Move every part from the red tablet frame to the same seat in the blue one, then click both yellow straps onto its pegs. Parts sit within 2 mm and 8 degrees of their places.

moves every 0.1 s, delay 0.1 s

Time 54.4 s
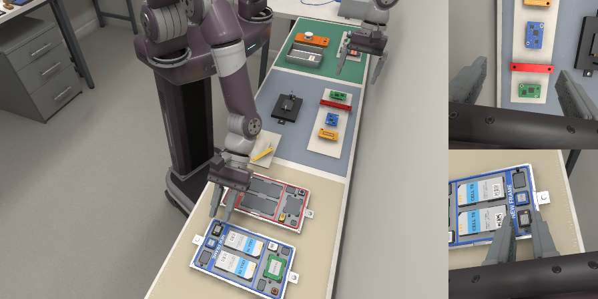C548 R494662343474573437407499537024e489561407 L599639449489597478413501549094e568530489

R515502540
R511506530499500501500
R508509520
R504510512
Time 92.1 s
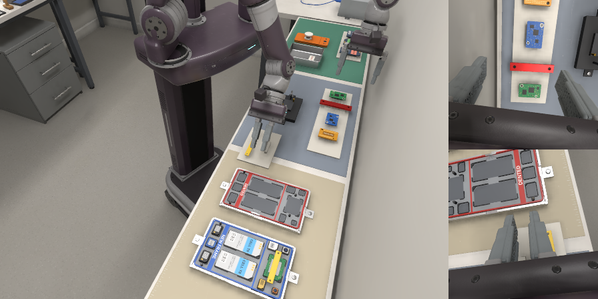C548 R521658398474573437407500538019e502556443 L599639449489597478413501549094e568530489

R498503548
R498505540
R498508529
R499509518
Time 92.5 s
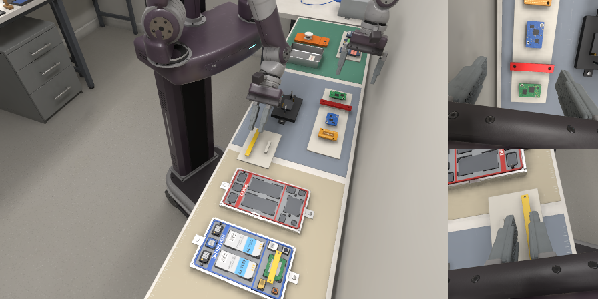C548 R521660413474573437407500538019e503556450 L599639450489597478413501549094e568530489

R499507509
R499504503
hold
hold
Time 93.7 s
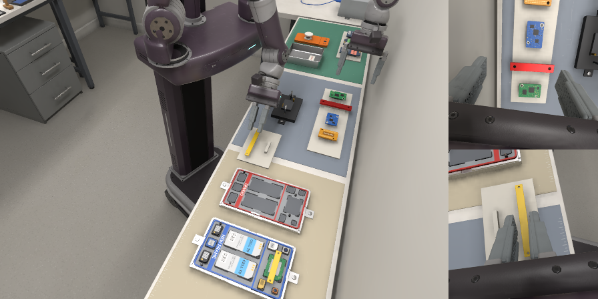C548 R520663414474574438408499538019e505558452 L599639450489597477413501549094e568530489

R496508487
R497507493
R498506498
R498506501
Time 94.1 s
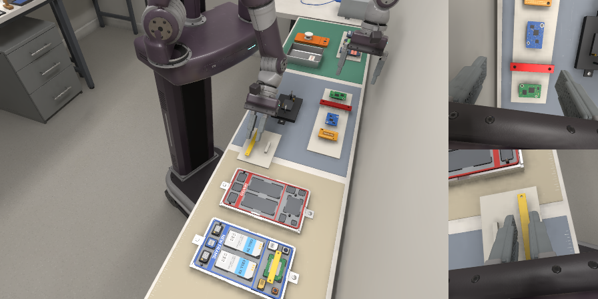C548 R519667409474574438408499538019e505561449 L599639449489597478413501549094e568530489

R499505501
R500504500
hold
R499501500
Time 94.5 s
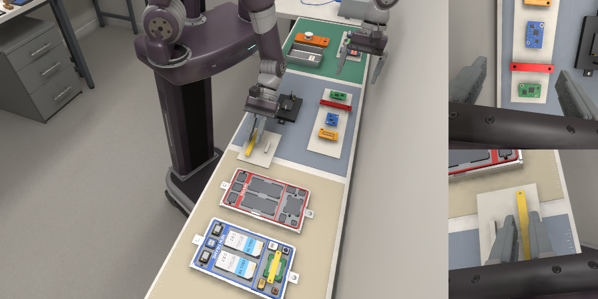C548 R519669410474574438407499538019e506563449 L599639449489597478413501549094e568530489

hold
hold
hold
R499499500501500500490
hold
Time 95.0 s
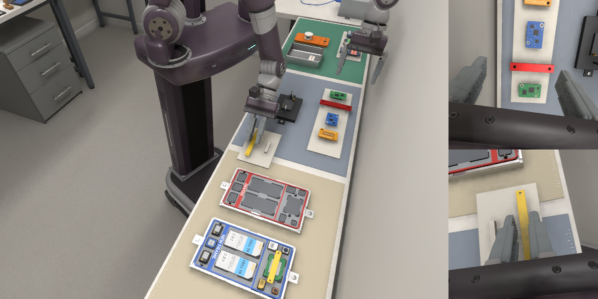C548 R519669410474574438407500538019e506563449 L599639449489597478413501549094e568530489

hold
hold
R499496500500500500497
R498491500
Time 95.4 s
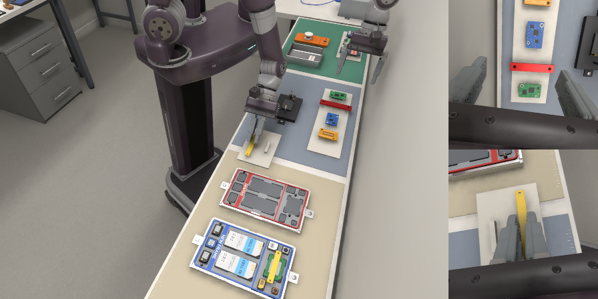C548 R519669409474574438407499538012e506563449 L599639449489597478413501549094e568530489

R496485493
R492482480
R487485466
R482491455499500500500
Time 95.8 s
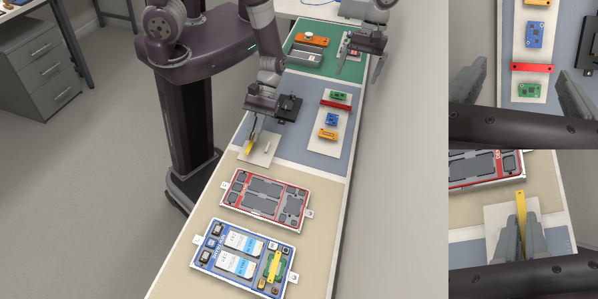C548 R517663404474575439407499538012e503558446 L599639450489597477413501549094e568530489

R480495450
R480498448
R480498448
R480499448
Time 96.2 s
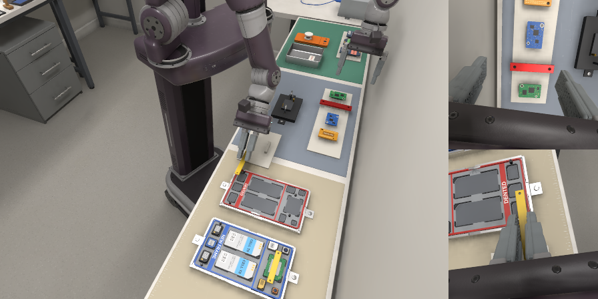C548 R509662384474575439408499538012e498556435 L599639449489597477413501549094e568530489

R480499448
R480499448
R480499448
R480499447
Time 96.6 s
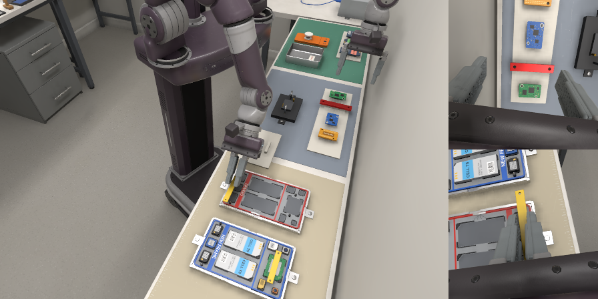C548 R501662362474575439408499538012e492558423 L599639449489597477413501549094e568530489

R481499447
R481499448
R481500451
R483502456
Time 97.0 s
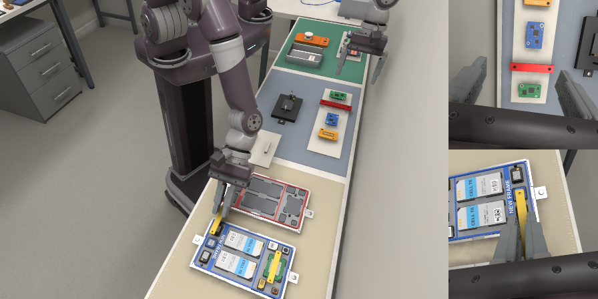C548 R492662338474575439408499538012e486562408 L599639449489597477413501549094e568530489

R487504465
R491507476
R495507487
R498505495499500499500
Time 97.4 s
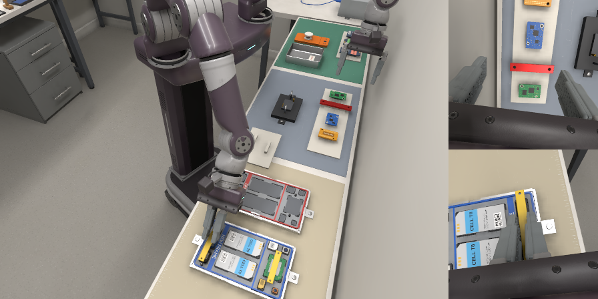C548 R487664328473574439408498538012e484565402 L599639449489597478413501549094e568530489

R499502500
hold
hold
R500499500
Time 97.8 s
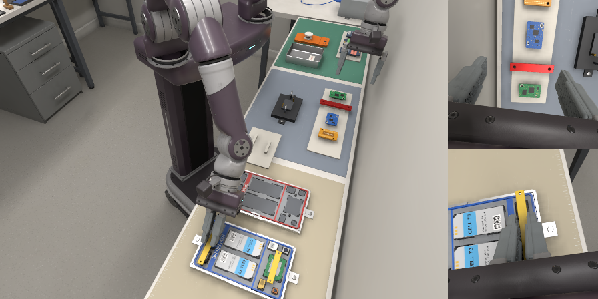C548 R487666327474574438408500538012e484567401 L599639449489597478413501549094e567530489

hold
hold
R500501501499499500500
R500502501
R499503501
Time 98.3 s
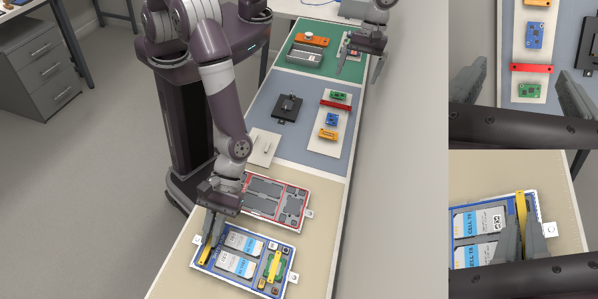C548 R488666327475574437407500537012e484568401 L599639449489597478413501549094e568530489

R499503501
R499503501
R500502501
R499501501
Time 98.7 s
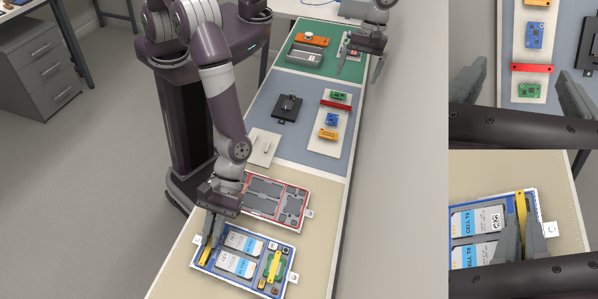C548 R487667327475574437407500537012e484569401 L599639449489597478413501549094e568530489

hold
hold
R499501500501500500507
hold
hold
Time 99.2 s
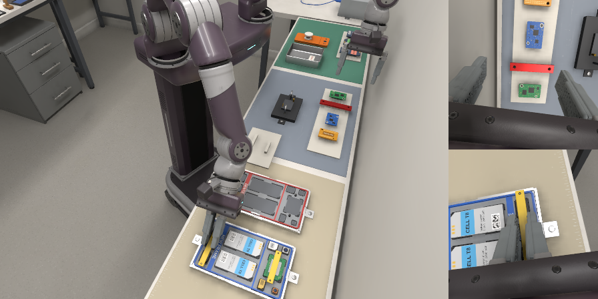C548 R487668327474574438407499537019e484570400 L599639449489597478413501549094e568530489

R500498501
R500496501
R500495501
R502494500
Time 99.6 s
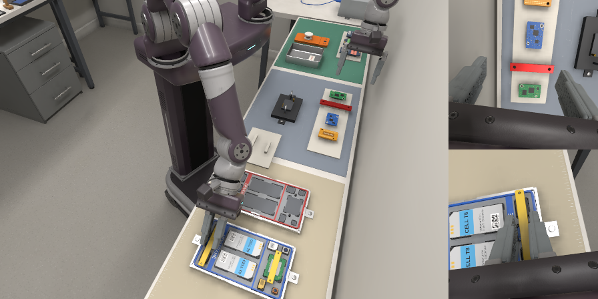C548 R487668327475574438407499537019e484569401 L599639449489597478413501549094e568530489

R505495499
R507497498
R507499498
R506501498
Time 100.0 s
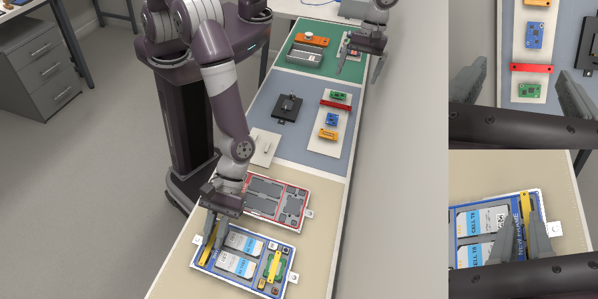C548 R490666326474574438407499537019e486568400 L599639449489597478413501549094e568530489

R502504500
R500504501
hold
hold
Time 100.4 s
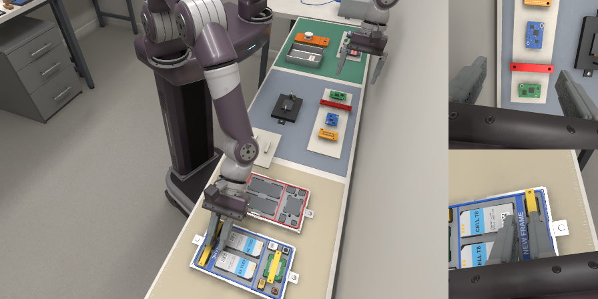C548 R491667325474574438407499537019e486570400 L599639449489597478413501549094e568530489

R499502501500500500500
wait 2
R499504501
R499507501
R499510501
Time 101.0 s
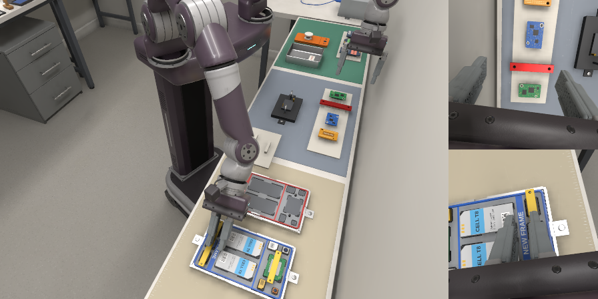C548 R491667325474573437407499537019e486570400 L599639450489597477413501549094e568530489

R499512501
R499513501
R499511501
R499507501
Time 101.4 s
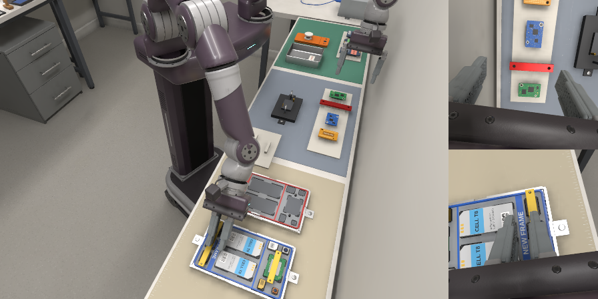C548 R491667325473572436407499538019e487571400 L599639450489597477413501549094e568530488

R499502501
hold
R499501501
hold
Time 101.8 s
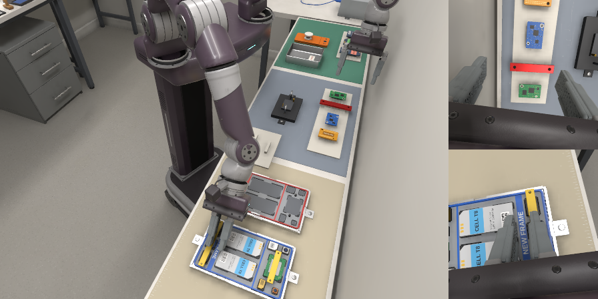C548 R491667325474574437407499537019e487570400 L599639449489597478413501549094e568530489

hold
R499494501500500499540
R499484501500500499540
R499470502500500500540
R498461504500500500540
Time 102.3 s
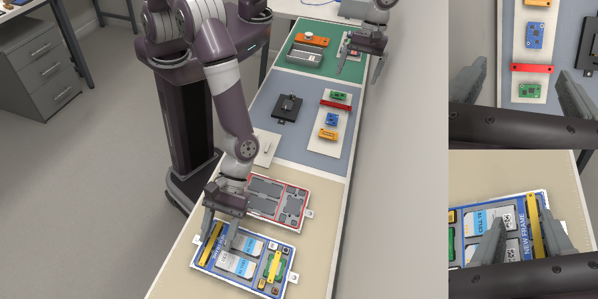C548 R491663325474574438407499537059e486568400 L599639449489597478413501549094e568530489

R497456509500500500535
R495458515
R492467525
R488479534
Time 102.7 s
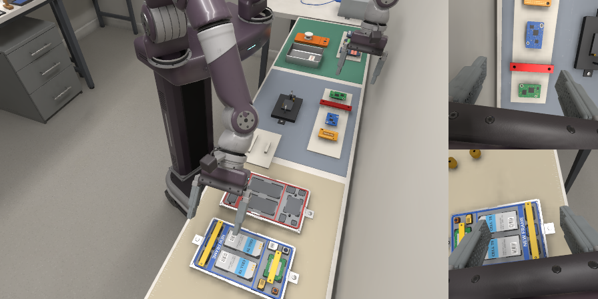C548 R490647330475574437407500537094e483554406 L599639449489597478413501549094e568530489

R487490538
R488497534
R492500521
R497500509
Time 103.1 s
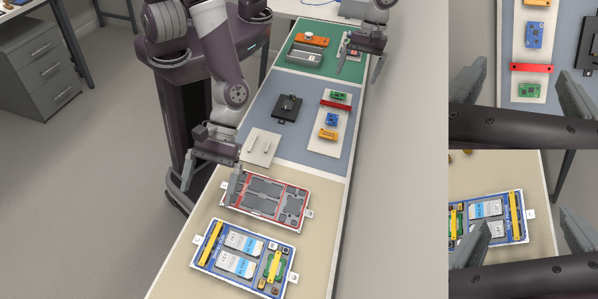C548 R485643344475573437407500537094e479546417 L599639450489597478413501549094e568530489

hold
hold
hold
hold
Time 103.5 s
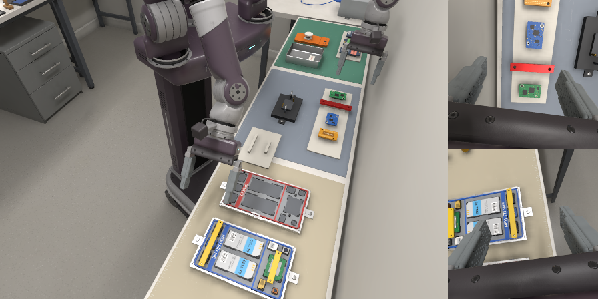C548 R485643345474574438407499537094e478546418 L599639449489597478413501549094e568530489

hold
R499499502
hold
hold
hold
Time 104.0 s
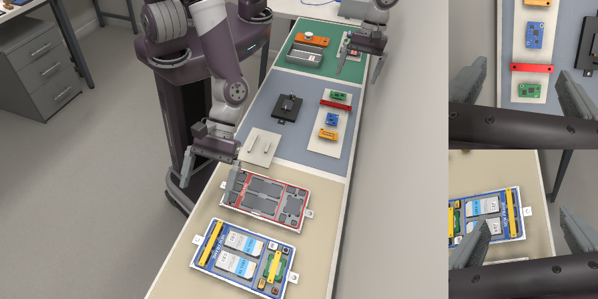C548 R485643345474574438407499537094e478546418 L599639449489597478413501549094e568530489

hold
hold
hold
hold
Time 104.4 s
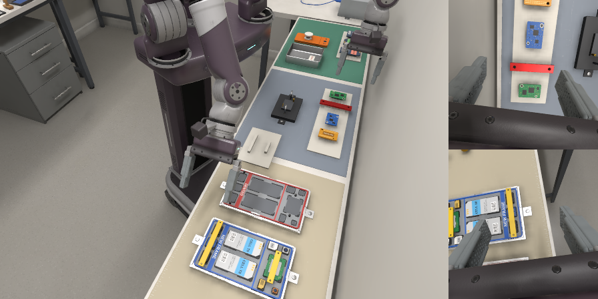C548 R485643345474574438407499537094e478546418 L599639449489597478413501549094e568530489

hold
hold
hold
hold
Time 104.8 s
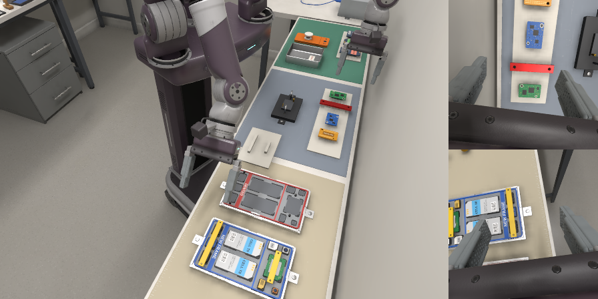C548 R485643345474574438407499537094e478546418 L599639449489597478413501549094e568530489

done
